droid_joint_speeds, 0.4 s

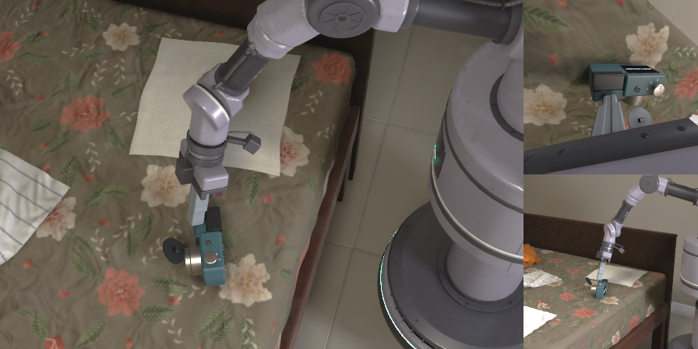R joints -15 68 82 35 31 -70, 552 225 82, 7 34 -94, -65 73 21, 0. Torso joints 36. Camera 203 898 1464, 16 -49 -86, -96 -29 -2

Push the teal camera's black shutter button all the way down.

[-0.01, -0.22, 0.18, -0.03, -0.01, 0.03, 0.64, 0.000]
